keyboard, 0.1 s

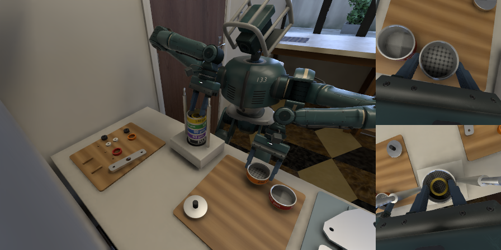R 21 363 595, -30 91 -30, -69 1 72, 43. L 233 516 415, -38 81 -44, -76 0 65, 76. Base. Camera 573, -3 59 81, 100 4 0

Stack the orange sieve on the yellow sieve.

R> d5 r4 w10 e1 L> a1 r23 w2 x8
